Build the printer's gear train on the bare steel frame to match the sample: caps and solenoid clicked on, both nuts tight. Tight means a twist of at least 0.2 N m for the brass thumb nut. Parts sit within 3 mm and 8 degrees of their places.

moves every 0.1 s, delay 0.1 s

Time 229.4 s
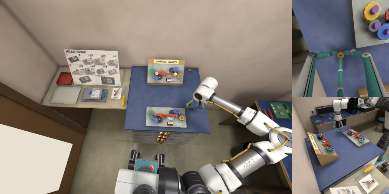C563 R591720345499600500425500566020t500484699i515509699m486509699e636631266

R463472476500481499500
R458476474500480499500e496487499
R456480472499480500500e495487501
R456482472499480500500e494486502
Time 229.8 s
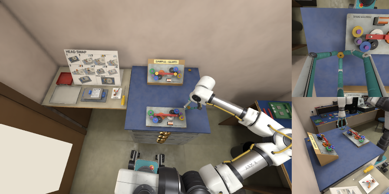C563 R579711338500600501412500547020t500484699i515509699m486509699e634626265

R456483471499480500500
R457486472500480500500
R464493477500482501500
R473500483500485501500
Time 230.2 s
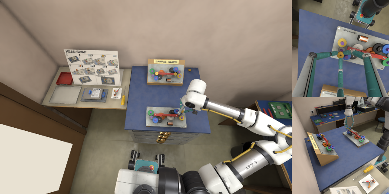C563 R564706328501600500403501524020t500484699i515509699m486509699e631621268

R484503490499490501500
hold
hold
hold
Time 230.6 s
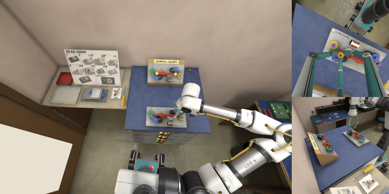C563 R559707325500600500401500513020t500484699i515509699m486509699e631622269

hold
R500500498
R500502498
R500503498
R500504499
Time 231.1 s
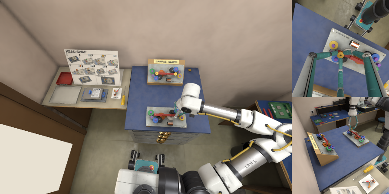C563 R559707324500600500401500513020t500484699i515509699m486509699e631622269

R499504499
R499505499
R499504499
R499503499
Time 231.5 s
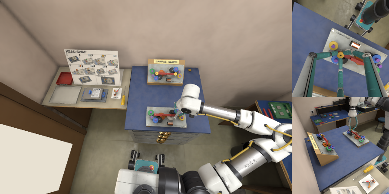C563 R559709324500600500401500513020t500484699i515509699m486509699e631623269

Rm512493496
R499500499
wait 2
R498499499i488493496m513493496
R498498499500504500500
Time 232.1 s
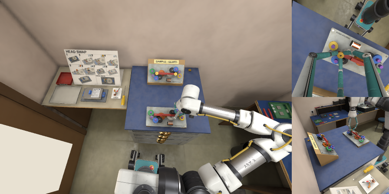C563 R559710324500600500401500513020t500484699i515509699m486509699e631623270

R498498499500521500500t500509498i487493495m514492495e499496498
R498499499500542499500t500507498i489494496m512493496
R498499499500556499500i488495496e499492497
R498499499500561499500
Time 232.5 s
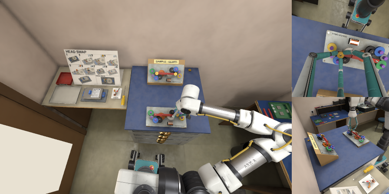C563 R559710324500600500414500551020t500484699i515508699m486509699e630621269

R499499499500562500500e498491496
R499499499500563500500
R498498499501563500500
R498498499500563500500e498493497
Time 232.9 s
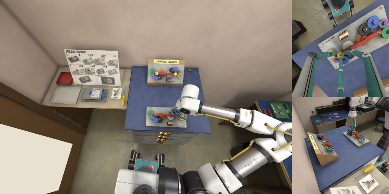C563 R559710324500600500473500596020t500484699i515508699m487509699e629618269

R498499500500563500500
R499499500500563500500e496490497
R499498500500563500500t501508498i487497496m510492496
R499498499500563500500e496490496
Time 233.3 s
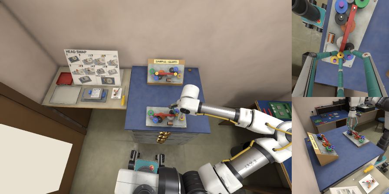C563 R559710324500600500547500588020t500484699i515508699m486509699e627614268

R499499500500563500500
R499499500500562499500t501510497i486495496m513492495e495488497
R499499499500562499500t501509497i488496496m511493495
R499498499500559499500t501509497
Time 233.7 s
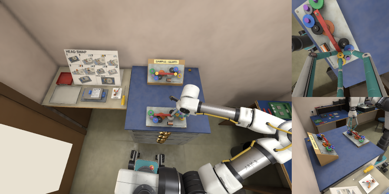C563 R559710325500600499595500531020t500484699i514509699m486508699e625610268

R499498499501542500500t501510497i487495496m513492495e497493496
Rt501508497i489496496m511493496
Rt501510497i487494495m513492495
R499499499500501500500t501511497i485493495m515491495
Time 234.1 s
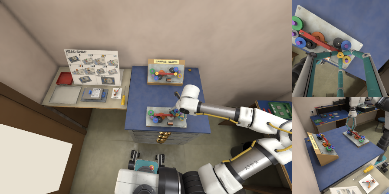C563 R559710324500600500600500495020t500484699i514509699m486508699e624607267

Rt501513496i484492494m517490494
Rt501509497i488494495m513493495
Rt500503499i496498499m504498499
R499500500t500499500i500501500m499500500
Rt500499500i501501500m498501500
R499500499500497500500t500498500i501501500m498501500
R499499499500478500500t500498500i502501500m498501500
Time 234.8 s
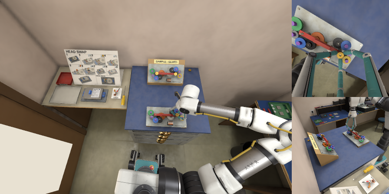C563 R559710325500600500600500495024t500482699i516509699m484510699e624607267

R499499499500457500500t500498500e507511501
R499499499500441500500
R499499499500436500500t500499500i501501500
R499499499500435500500t500499500m499500500e508515501
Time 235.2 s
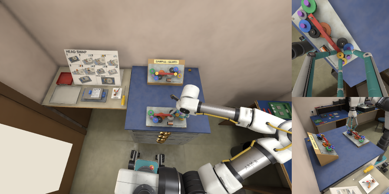C563 R559711325500600500585500553028t500480699i517510699m482510699e627612268

R499499499500435500500t500499500i501500500
R498499499501435500500e506511500
R498499499500435500500t500499500
R499499499500435500500
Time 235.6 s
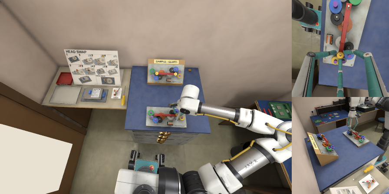C563 R559710325500600500521500598029t500479699i518510699m482510699e628616269

R499499499500435500500e506512500
R499499500500434500500
R499499499500434500500
R499499499500435500500e505511500
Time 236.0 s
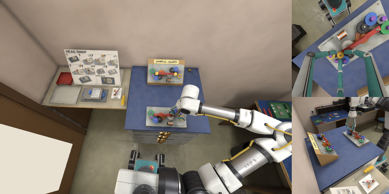C563 R559710325500600500444500583030t500478699i518510699m482510699e630620269

R499499499500435500500
R498498499500435500500
R498499499500434500500e505510500
R499499499500435500500
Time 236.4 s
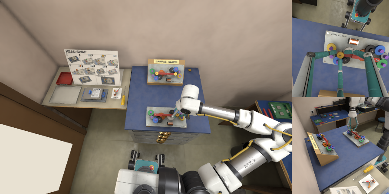C563 R559710324500600500402500518030t500478699i518510699m482510699e631623270

R499499499501435500500e504507498
R499499499501435500500
R499499499500434500500
R499499499500434500500e504511500
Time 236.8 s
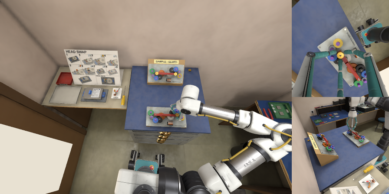C563 R559710324500600500418500442030t500478699i518510699m482510699e632626270

R499499499500435500500
R499499499500435500500e503509500
R499499499500435500500
R499499500500434500500e503506499
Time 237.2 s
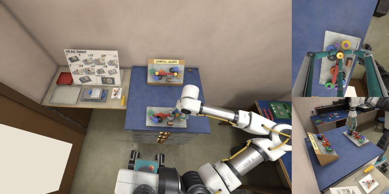C563 R559710324500600499484499401030t500478699i518510699m482510699e632628271

R498498500501434500500
R498499499501435500500
R498499498500439500500e503507499
R499499499500457500500
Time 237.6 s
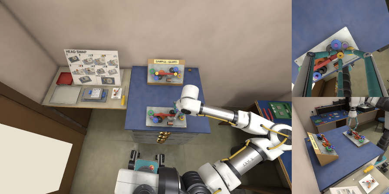C563 R559711325500600500559500419030t500478699i518510699m482510699e633631271

R499499499500478500500
hold
R499499499
hold
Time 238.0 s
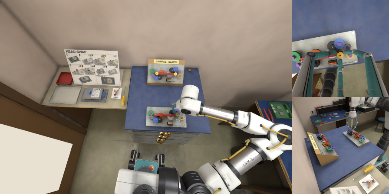C563 R559711324500600500573500432030t500478699i518510699m482510699e633631271

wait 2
Rt500504500i497498500m504498500
hold
Rt500504500i497498500m504498500
Rt500504500i497498500m503498500
Rt500503499i497498499m504498498
Rt500508498i490495497m511494496
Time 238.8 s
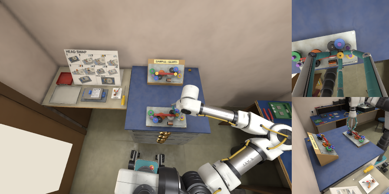C563 R559711324500600500573500432020t500483699i514508699m486508699e633631271

Rt500513495i484491494m517490493
Rt500514495i482490493m518489493
Rm518489493
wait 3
R499499499500511500500
R499499499500533500500
R499499499500552500500e501498497
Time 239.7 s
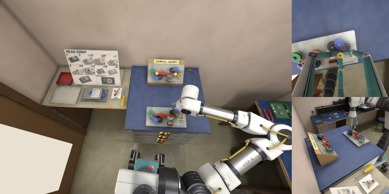C563 R559711324500600500563500422019t500484699i514508699m487508699e633631271

R499498499500562500500t500510497i486493495m514491495
R499498499500564499500t500509497i487494495m513491495e499494498
R499499499500565499500
R499499499500565499500t500511496i485492494m515490494e499492497
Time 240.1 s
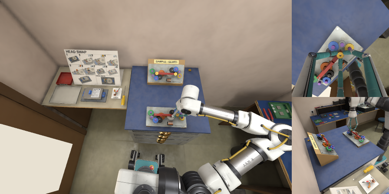C563 R559710324500600500492500400020t500483699i514508699m486508699e633629271

R499499499500565500500
R499498499500565500500e500493496
R499498499500565500500t500511497
R499498499500565500500t500512496i483491493m518489493e499491496
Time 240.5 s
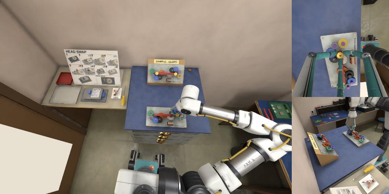C563 R559710324500600500423500436019t500484698i514508699m486508699e632626270

R499498499500565500500t500513496i482491493m519488492
R499498499500565500500
R499498499500565499500m518488492e498493498
R499498499500565499500t500514495i481490492m519487491
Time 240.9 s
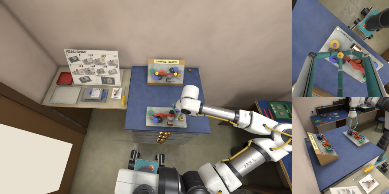C563 R559711324500600500401500510019t500484698i514508699m486508699e631623270

R499498499500565500500e497491497
R499498499500565500500t500511497i484491494m516489494
R499498499500565500500t500512496i483491493m517489493
R499498499500565500500t500513496i480490492m519488492e498492497
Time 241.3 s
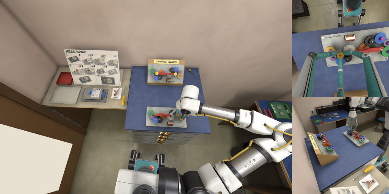C563 R559710324500600500437500578019t500484698i514508699m486508699e630620269

R499498499500565500500t500511496i484492493m516489493
R499498499500565500500t500509498i487493495m513491495e497491497
R499498499500565500500t500509497i486493494m514490494
R499498499500565500500e496490497
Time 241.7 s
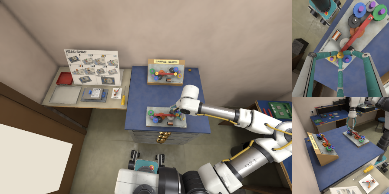C563 R559711324500600500512500599020t500483699i514508699m486508699e629617269

R499498499500565500500t500512496i483492493m516489493
R499498499500565500500t500510497i485493495m514491495e495489497
R499498499500565500500t500509497i487494495m513491495
R498498499500565500500e494488497
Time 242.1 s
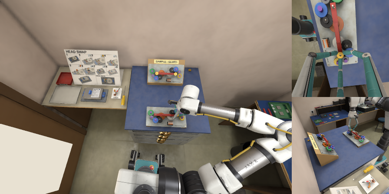C563 R559711324500600500579500561020t500483698i514508698m486508699e627612268

R498498499500565499500
R499498499500554499500t500511497i484492494m515490494
R499498499500533500500t500512496i482491493m517489493
Rt500513496i481490493m518488492
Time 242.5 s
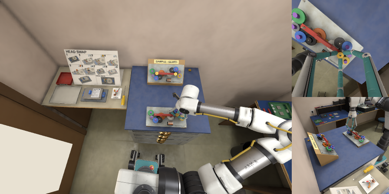C563 R559711324500600500600500500019t500483698i514508698m486508699e625609267

hold
Ri482491493
Rt500509497i487494495m513492495
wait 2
R498497499
hold
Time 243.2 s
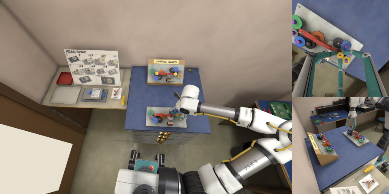C563 R559711324500600500600500498020t500483698i514508699m486508699e625609267

hold
Rt500505499i493496498m507496498
Rt500499500i500499500m500499500
Ri501500500m499500500
Rt500498500i501501500m499500500
Rt500498500i501501500m499501500
hold
Rt500500499
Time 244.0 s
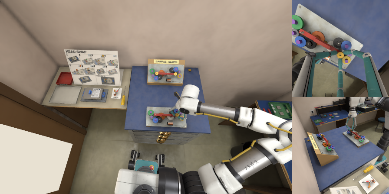C563 R559710324500600500600500498026t500481698i517510699m483510700e625608267

Rt500501500i501500500m498501500
Rt500499501i502501500
Rt500498501m498501500
R499500499500488500500e502502499
R499500499500467500500t500499500
R499499499500448500500
R499499499500438500500e509515501
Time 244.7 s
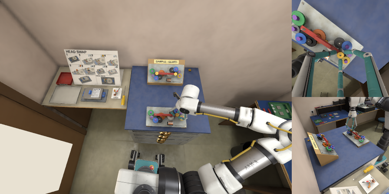C563 R559711325500600500598500520029t500479699i518510699m482511700e626610268

R499499500501436500500
R499499499501435500500
R499499499500435500500e507513500
R499499499500435500500
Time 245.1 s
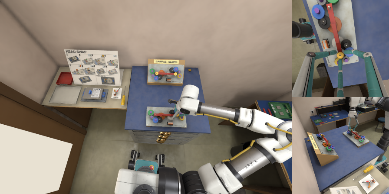C563 R559711325500600500555500584030t500479699i518510699m481511700e628615269

R498498500500435500500
R498498499500435500500e506512501
R499499499500435500500
R499499499500435500500e505510500
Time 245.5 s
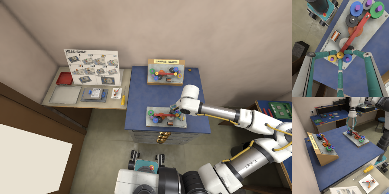C563 R559710324500600500479500598030t500479699i518510699m481511700e629619269

R499499499500435500500
R499499499500435500500e504510500
R499499499500435500500
R499499499500435500500e504509500
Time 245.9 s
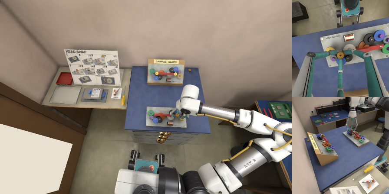C563 R559710324500600500415500553030t500479699i518510699m481511700e631622269

R499499499500435500500
R498499499501435500500e504508499
R498499499501435500500
R499499500501435500500
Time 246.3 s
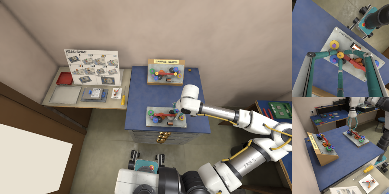C563 R559711324500600500403500477030t500479699i518510699m481511700e632625270

R499499499500435500500e503509500
R499499499500435500500
R499498499500435500500
R499498499500435500500e503509500
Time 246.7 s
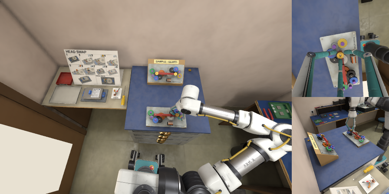C563 R559710324500600500448500414030t500479699i518510699m481511700e632628270

R499499499500435500500
R498499499501435500500e502505499
R498499499501435500500
R499499499501435500500
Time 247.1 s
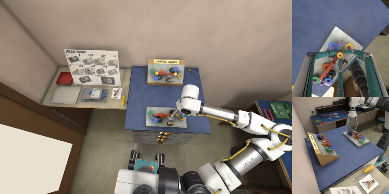C563 R559710324500600500525500403030t500479699i518510699m481511700e633630271

R499499499500447500500
R499499499500468500500
hold
R499499499
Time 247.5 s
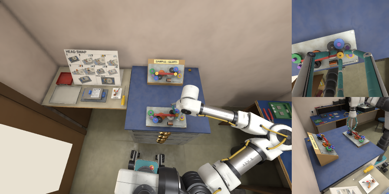C563 R559710324500600500573500432030t500479699i518510699m481511700e633632271

hold
hold
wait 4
R499500499t500504500i496498500m505497500
hold
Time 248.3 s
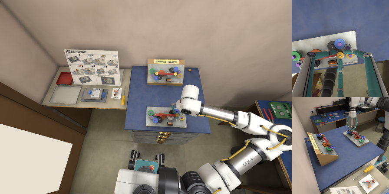C563 R559710324500600500574500432029t500479699i518510699m482511700e633632271

Rt500504500i496498500m505497500
Rt500501500i499500500m502499499
Rt500507498i492495497m510494496
Rt500513496i484491494m517490493
Rt500516494i480488492m521487491
hold
Rt500510497i487493495m513491495
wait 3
R498499499500511500500e500497498
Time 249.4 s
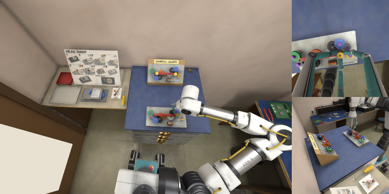C563 R559711324500600500574500433020t500483699i514508699m486509699e634632271

R498499499500533500500
R498498500500552500500
R499498500500562499500m512489495e500493497
R499499500500564499500
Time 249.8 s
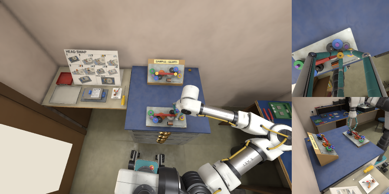C563 R559711324500600500540500409020t500483699i515508699m487509699e633630271

R499499500500565499500
R499499499500565500500t500511496i484492494m515488493e500494496
R499498499500565500500t500513495i482491493m517487492
R499498499500565500500t500514495i480490492m519486491
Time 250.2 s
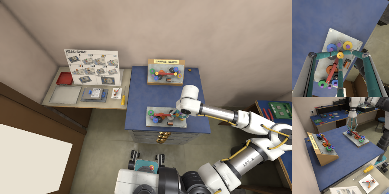C563 R559711324500600500463500407020t500483698i514508699m486509699e632627271

R499498499500565500500t500512496i483492493m516488493e499494497
R499498499500565500500t500510497i485493494m513489494
R499498499500565499500t500512497i483492494m516487494
R499498499500565499500t500509497i486494495m512489495e499494498
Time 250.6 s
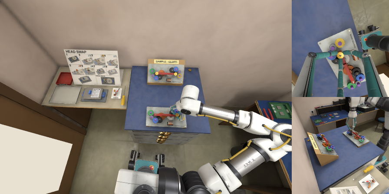C563 R559711324500600500408500461020t500483698i514508699m486508699e632625270

R499498499500565500500e498491497
R499498499500565500500t500510497i485493495m514489494
R499498499500565500500t500509497i487493495m513490494
R499499499500565500500e498493497
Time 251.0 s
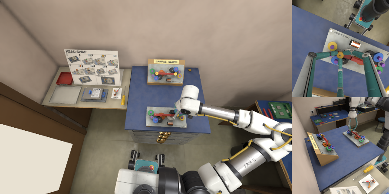C563 R559711325500600500408500538020t500483698i514508699m486508699e631622270

R499498499500566500500
R499498499500566500500t500510497i485493494m514489494e497490496
R499498499500565500500t500512496i483492493m516488493
R499498499500565500500t500511497i485494495m514489495
